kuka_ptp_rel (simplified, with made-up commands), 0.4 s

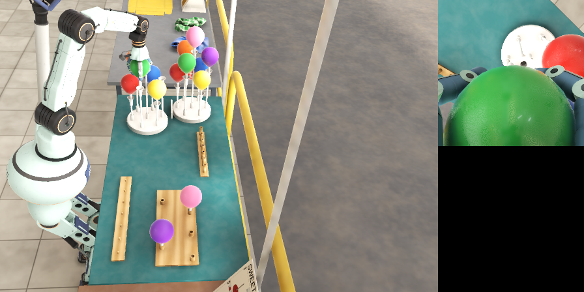R joints -41 10 97 -6 67 -44, 345 291 370, 0 -1 -100, 5 100 -1, 49, tips 0 -35 146, 27 15 145, -27 16 145. Torso joints 271. Base. Camera 161 -1459 1435, 25 72 -65, 96 -26 8

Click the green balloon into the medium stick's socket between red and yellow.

PTP_REL {A1 -2.23, A2 2.27, A3 -2.52, A4 -0.13, A5 0.17, A6 2.31}
GRIP(34.7)
